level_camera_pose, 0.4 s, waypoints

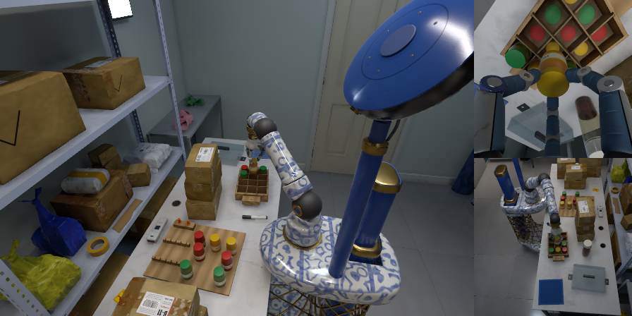R 67 852 1245, 0 100 0, -99 0 -14, 37, tips 0 -26 146, 23 13 145, -23 13 146. Base. Camera 1041, -2 56 83, 100 3 0
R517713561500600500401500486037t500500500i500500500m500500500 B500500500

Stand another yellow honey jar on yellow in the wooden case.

R517725561500600500401500486023t500514495i483490491m518490491
